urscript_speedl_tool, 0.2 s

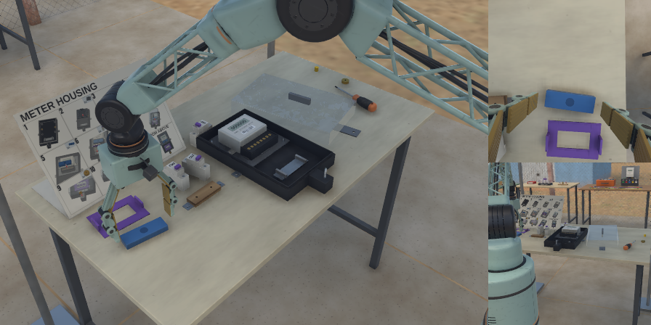R -250 916 912, 1 100 0, -80 1 -59, 137. Camera 966, 0 62 78, 100 0 0

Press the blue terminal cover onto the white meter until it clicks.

speedl(in_tool([0.001, -0.004, 0.009, 0.00, 0.00, 0.00]), a=5)
rq_move(56)
